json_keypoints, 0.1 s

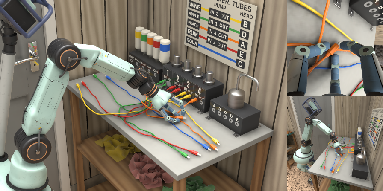R 588 -157 24, 55 -47 -69, -31 -88 36, 25, tips 0 -20 147, 18 10 146, -18 10 146. Base. Camera -453 -1343 975, 51 71 -48, 82 -58 1
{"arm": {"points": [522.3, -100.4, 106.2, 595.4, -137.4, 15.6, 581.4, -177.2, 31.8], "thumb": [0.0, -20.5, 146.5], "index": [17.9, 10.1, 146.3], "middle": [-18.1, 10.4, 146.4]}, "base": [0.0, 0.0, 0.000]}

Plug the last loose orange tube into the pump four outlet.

{"arm": {"points": [522.3, -100.4, 104.1, 593.6, -142.4, 15.6, 583.2, -172.1, 27.8], "thumb": [0.0, -16.3, 146.5], "index": [13.9, 8.1, 146.3], "middle": [-14.1, 8.4, 146.4]}}
